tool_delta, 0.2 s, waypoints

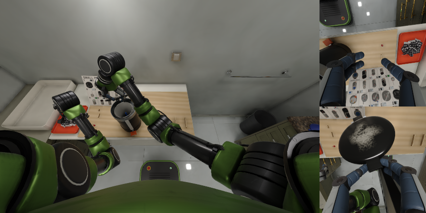R -244 486 354, 4 100 1, 100 -4 6, 29, tips 0 -18 146, 12 24 147, -12 33 147. L -497 608 299, -7 100 5, -98 -8 21, 39, tips 0 28 145, 12 -28 147, -12 -27 147. Base. Head 0 58. Camera 1762, 0 85 53, 100 0 0

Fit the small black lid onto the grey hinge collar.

R499500508500500500485t500513495i500482494m500500500 L500500500500500500501t500500500i500500500m500501500 B500500500
